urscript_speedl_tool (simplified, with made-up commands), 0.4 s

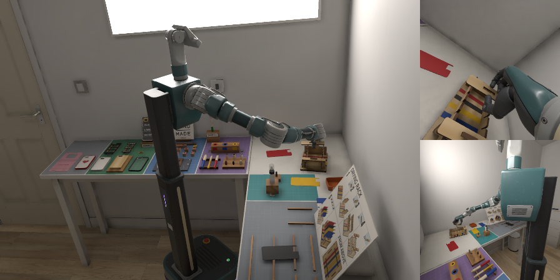R 452 1003 1770, 8 95 30, 22 -32 92, 10, tips 18 29 107, 18 63 108, 7 45 63, -10 43 56, -22 42 51. Base. Camera 1115, -5 46 89, 99 11 0

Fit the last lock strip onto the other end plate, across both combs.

speedl(in_tool([-0.034, 0.107, 0.102, -0.13, -0.03, 0.14]), a=5)
rq_move(255)
set_thumb([0.000, 0.000, 0.000])
set_index([0.000, 0.000, 0.000])
set_middle([0.000, 0.000, 0.000])
set_ring([0.000, 0.000, 0.000])
set_little([0.000, 0.000, 0.000])
set_base([0.000, 0.000, 0.000])
